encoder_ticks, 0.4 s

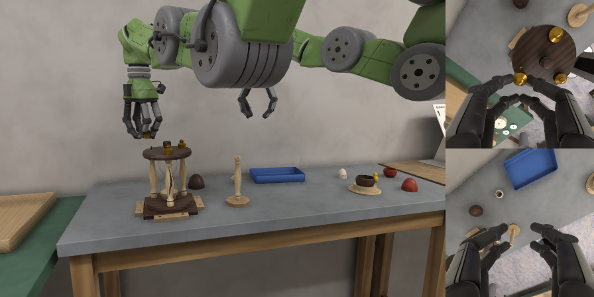R joints 0 1 96 18 116 153 -101, 543 -194 262, 0 0 -100, -80 -60 0, 37, tips 18 -27 147, 18 26 147, -18 26 147, -18 -26 147. L joints -6 32 59 15 49 -133 73, 641 144 217, 0 0 -100, -95 -32 0, 18, tips 18 17 146, 18 -17 147, -18 -6 143, -18 6 143. Torso joints 824. Base. Camera -131 440 334, 79 -58 -20, -60 -80 -1
2044,2064,3138,2250,3367,3788,904,37,18,-27,147,18,26,147,-18,26,147,-18,-26,147,1985,2408,2717,2217,2603,535,2883,18,18,17,146,18,-17,147,-18,-6,143,-18,6,143,824,0,0,2048

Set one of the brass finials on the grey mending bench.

2044,2072,3154,2227,3366,3789,903,37,18,-27,147,18,26,147,-18,26,147,-18,-26,147,2067,2392,2716,2270,2654,467,2659,3,18,7,142,18,-3,141,-18,-3,141,-18,2,141,818,0,0,2048
